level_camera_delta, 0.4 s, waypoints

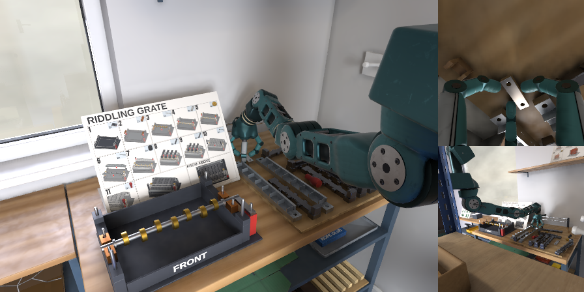R 86 550 951, 0 100 0, 81 0 -59, 38, tips 0 -27 137, 23 14 137, -24 14 137. Base. Camera 562, -1 46 89, 100 1 0

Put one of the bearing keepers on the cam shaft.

R500507500500500500501t500500500i500501500m500501500 B500500500
